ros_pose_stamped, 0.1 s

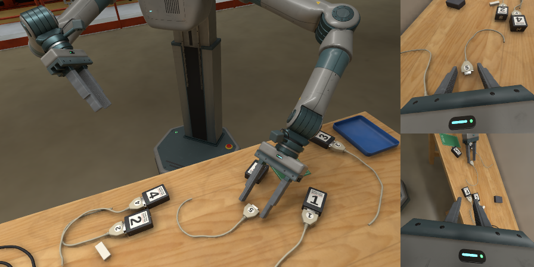R 662 110 261, 16 65 -74, 88 25 41, 36. L 652 554 26, 65 -28 -71, -39 -92 0, 62. Camera 1059 636 645, -66 -37 -65, -43 90 -7
right_pose: {position: {x: 0.6622, y: 0.1097, z: 0.2611}, orientation: {x: -0.509, y: -0.783, z: -0.338, w: 0.118}}
right_gripper: {position: 0.0361}
left_pose: {position: {x: 0.6520, y: 0.5537, z: 0.0259}, orientation: {x: 0.905, y: -0.184, z: 0.376, w: 0.077}}
left_gripper: {position: 0.0621}

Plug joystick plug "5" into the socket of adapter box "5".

right_pose: {position: {x: 0.6617, y: 0.1097, z: 0.2613}, orientation: {x: -0.508, y: -0.783, z: -0.338, w: 0.118}}
left_pose: {position: {x: 0.6585, y: 0.5509, z: 0.0184}, orientation: {x: 0.905, y: -0.183, z: 0.376, w: 0.075}}
